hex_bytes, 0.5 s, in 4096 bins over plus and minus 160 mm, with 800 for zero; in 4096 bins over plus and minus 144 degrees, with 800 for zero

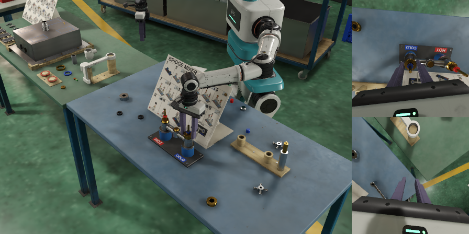R -193 969 2028, 0 100 0, 11 0 99, 32. L 51 1044 1252, 0 100 0, -82 0 57, 42. Base. Camera 1168, 0 61 79, 100 0 0

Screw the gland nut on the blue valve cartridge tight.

800800800800800800BFF7F78028017FA8037CC9A3800800800
